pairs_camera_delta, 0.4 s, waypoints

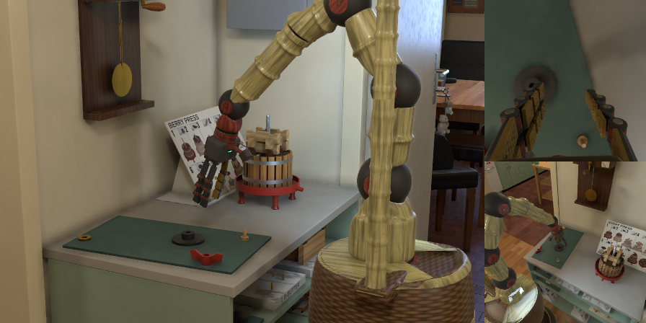R -92 93 2101, -25 87 41, 58 -20 79, 58. Base. Camera 715, 0 -97 -24

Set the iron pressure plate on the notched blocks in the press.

position x=-42 y=+56 z=-42 rotation rx=-0.9 ry=+0.6 rz=+0.1 | base forward=+0 left=+0 turn_left=+0.0
